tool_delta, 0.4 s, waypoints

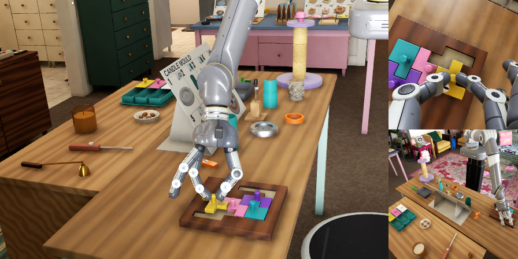R 12 561 955, -10 88 -47, -100 -9 4, 7, tips 0 -17 175, 30 95 176, 0 14 177, -30 95 176. Base. Camera 613, -2 38 92, 100 6 0

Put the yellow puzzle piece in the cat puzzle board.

R498500503500500500493t500512495i500500500m500481491r500500500 B500500500
